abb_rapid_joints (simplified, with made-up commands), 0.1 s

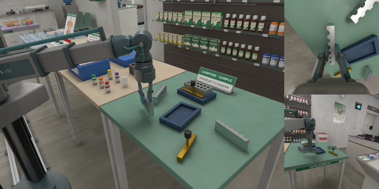R joints -20 98 97 134 0 -98 68, 691 235 943, 0 0 -100, 75 67 0, 16. Torso joints 583. Base. Camera 991 -391 1340, -40 78 -48, 91 41 -7
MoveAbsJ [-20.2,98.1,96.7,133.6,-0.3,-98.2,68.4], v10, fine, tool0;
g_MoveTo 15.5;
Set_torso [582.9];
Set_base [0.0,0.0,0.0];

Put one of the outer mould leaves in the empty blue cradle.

MoveAbsJ [-19.6,98.0,111.5,148.1,0.0,-97.7,79.8], v600, fine, tool0;
g_MoveTo 0.1;
Set_base [-0.1,0.0,0.0];
